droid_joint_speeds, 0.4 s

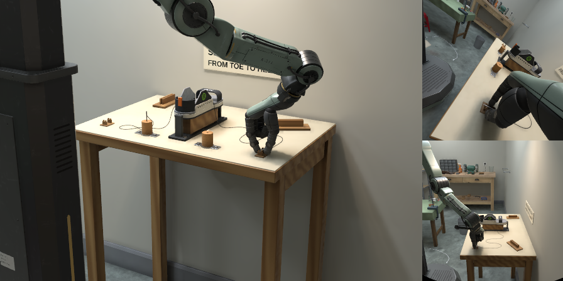R joints 39 31 40 28 -92 -129, 498 -234 822, 0 -5 -100, 7 100 -5, 2, tips 19 41 149, 21 72 150, 8 52 89, -14 49 80. Torso joints 817. Base. Camera -889 -977 1380, 79 52 -33, 55 -83 1

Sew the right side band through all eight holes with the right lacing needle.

[0.00, 0.00, 0.00, 0.00, 0.00, 0.00, 1.00, 0.000, 0.013, -0.002, 0.003, -0.012, 0.000, 0.000, 0.000, 0.000, 0.000, 0.000, 0.000, 0.000, 0.000, 0.000, 0.000]
